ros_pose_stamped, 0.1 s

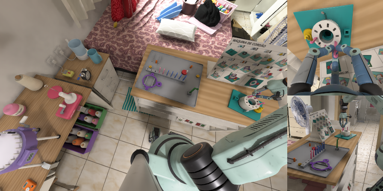R 447 -431 121, -2 -1 -100, 79 62 -2, 4, tips 0 -10 146, 9 5 146, -8 5 146. Base. Camera 26 225 704, 35 10 -93, 26 -96 0
pose: {position: {x: 0.4473, y: -0.4312, z: 0.1210}, orientation: {x: -0.437, y: -0.900, z: 0.008, w: 0.008}}
gripper: {position: 0.0037}
thumb: {thumb_x: 0.0000, thumb_y: -0.0098, thumb_z: 0.1459}
index: {index_x: 0.0088, index_y: 0.0051, index_z: 0.1461}
middle: {middle_x: -0.0082, middle_y: 0.0050, middle_z: 0.1461}
base: {forward: 0.0000, left: 0.0000, turn_left: 0.000}

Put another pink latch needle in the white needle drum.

pose: {position: {x: 0.4473, y: -0.4312, z: 0.1150}, orientation: {x: -0.437, y: -0.900, z: 0.008, w: 0.008}}
gripper: {position: 0.0000}
thumb: {thumb_x: 0.0000, thumb_y: -0.0084, thumb_z: 0.1445}
index: {index_x: 0.0028, index_y: 0.0036, index_z: 0.1432}
middle: {middle_x: -0.0013, middle_y: 0.0035, middle_z: 0.1431}
